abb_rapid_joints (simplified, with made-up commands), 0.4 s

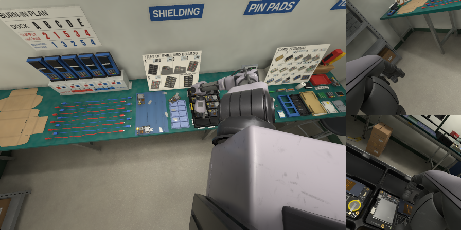R joints -37 53 79 96 -73 -130, 59 -512 11, -9 2 -100, -20 98 3, 26, tips 15 19 108, 24 76 110, 5 44 65, -12 42 58, -28 39 52. L joints -43 43 134 9 -52 37, 299 360 194, 0 0 -100, -100 0 0, 96, tips 15 12 123, 26 -105 124, 5 -106 125, -16 -106 122, -40 -102 103. Torso joints 614. Base. Head -76 66. Camera 175 -58 900, 10 -40 -91, -97 -24 0
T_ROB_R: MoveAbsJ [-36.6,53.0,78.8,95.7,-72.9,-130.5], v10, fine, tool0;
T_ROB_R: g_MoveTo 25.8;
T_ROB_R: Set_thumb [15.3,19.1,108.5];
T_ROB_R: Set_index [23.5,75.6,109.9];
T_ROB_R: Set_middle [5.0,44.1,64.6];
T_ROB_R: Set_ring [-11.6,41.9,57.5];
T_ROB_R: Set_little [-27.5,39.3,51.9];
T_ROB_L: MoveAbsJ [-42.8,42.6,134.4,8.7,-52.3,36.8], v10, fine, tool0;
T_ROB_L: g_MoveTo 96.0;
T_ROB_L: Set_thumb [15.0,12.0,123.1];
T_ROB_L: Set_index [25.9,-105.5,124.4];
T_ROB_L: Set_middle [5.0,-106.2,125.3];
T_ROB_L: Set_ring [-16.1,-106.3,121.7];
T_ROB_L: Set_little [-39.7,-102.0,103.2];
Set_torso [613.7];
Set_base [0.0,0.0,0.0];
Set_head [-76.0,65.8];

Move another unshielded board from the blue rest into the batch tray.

T_ROB_R: MoveAbsJ [-35.3,51.6,77.4,94.0,-73.8,-130.7], v20, fine, tool0;
T_ROB_R: g_MoveTo 27.2;
T_ROB_R: Set_thumb [15.3,18.1,108.5];
T_ROB_R: Set_index [23.5,76.6,109.9];
T_ROB_R: Set_middle [5.0,44.1,65.1];
T_ROB_R: Set_ring [-11.5,41.9,57.5];
T_ROB_R: Set_little [-27.2,38.9,52.1];
T_ROB_L: MoveAbsJ [-42.8,42.7,134.4,8.7,-52.2,36.9], v10, fine, tool0;
Set_base [-0.1,-0.1,0.0];
Set_head [-75.9,65.8];
